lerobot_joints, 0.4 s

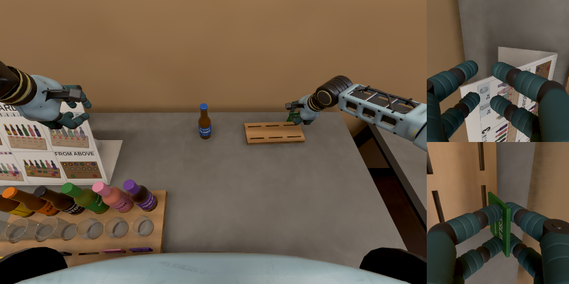R joints 73 53 -94 79 71 -51 31, 604 -326 907, 39 2 -92, 92 4 39, 0, tips 18 -3 128, 19 11 132, -19 12 133, -19 -2 126. L joints 54 92 -43 133 84 -81 42, 421 330 1124, 39 0 -92, -92 0 -39, 12, tips 19 1 128, 19 -27 131, -19 -27 131, -19 0 125. Torso joints 783. Base. Head 0 57. Camera 123 0 1469, 54 0 -84, 0 -100 0
{"right_j1.pos": 72.8, "right_j2.pos": 53.0, "right_j3.pos": -93.6, "right_j4.pos": 78.9, "right_j5.pos": 70.7, "right_j6.pos": -50.5, "right_j7.pos": 30.8, "right_grip.pos": 0, "right_thumb_x.pos": 18.2, "right_thumb_y.pos": -2.9, "right_thumb_z.pos": 128.1, "right_index_x.pos": 18.6, "right_index_y.pos": 11.3, "right_index_z.pos": 132.5, "right_middle_x.pos": -18.6, "right_middle_y.pos": 12.2, "right_middle_z.pos": 132.7, "right_ring_x.pos": -18.6, "right_ring_y.pos": -1.5, "right_ring_z.pos": 126.0, "left_j1.pos": 54.5, "left_j2.pos": 92.0, "left_j3.pos": -42.5, "left_j4.pos": 132.9, "left_j5.pos": 83.9, "left_j6.pos": -80.7, "left_j7.pos": 42.1, "left_grip.pos": 11, "left_thumb_x.pos": 18.7, "left_thumb_y.pos": 1.3, "left_thumb_z.pos": 128.0, "left_index_x.pos": 18.6, "left_index_y.pos": -26.8, "left_index_z.pos": 131.2, "left_middle_x.pos": -18.6, "left_middle_y.pos": -27.0, "left_middle_z.pos": 131.1, "left_ring_x.pos": -18.6, "left_ring_y.pos": -0.2, "left_ring_z.pos": 125.4, "t1.pos": 782.6, "forward.pos": 0.0, "left.pos": 0.0, "turn_left.pos": 0.0, "pan.pos": 0.1, "tilt.pos": 57.3}

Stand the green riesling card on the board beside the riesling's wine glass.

{"right_j1.pos": 73.0, "right_j2.pos": 53.4, "right_j3.pos": -93.7, "right_j4.pos": 80.1, "right_j5.pos": 70.0, "right_j6.pos": -50.8, "right_j7.pos": 31.8, "right_grip.pos": 0, "right_thumb_x.pos": 18.1, "right_thumb_y.pos": 6.1, "right_thumb_z.pos": 123.4, "right_index_x.pos": 18.6, "right_index_y.pos": -4.2, "right_index_z.pos": 125.6, "right_middle_x.pos": -18.6, "right_middle_y.pos": 0.3, "right_middle_z.pos": 128.3, "right_ring_x.pos": -18.6, "right_ring_y.pos": 8.4, "right_ring_z.pos": 120.4, "left_j1.pos": 54.4, "left_j2.pos": 93.5, "left_j3.pos": -42.7, "left_j4.pos": 133.3, "left_j5.pos": 84.6, "left_j6.pos": -79.6, "left_j7.pos": 41.7, "left_grip.pos": 11, "left_thumb_x.pos": 17.9, "left_thumb_y.pos": 2.0, "left_thumb_z.pos": 128.2, "left_index_x.pos": 18.6, "left_index_y.pos": -27.2, "left_index_z.pos": 131.4, "left_middle_x.pos": -18.6, "left_middle_y.pos": -27.4, "left_middle_z.pos": 131.4, "left_ring_x.pos": -18.6, "left_ring_y.pos": -0.3, "left_ring_z.pos": 125.4, "t1.pos": 782.6, "forward.pos": -14.7, "left.pos": 25.0, "turn_left.pos": -0.1, "pan.pos": 0.2, "tilt.pos": 57.2}
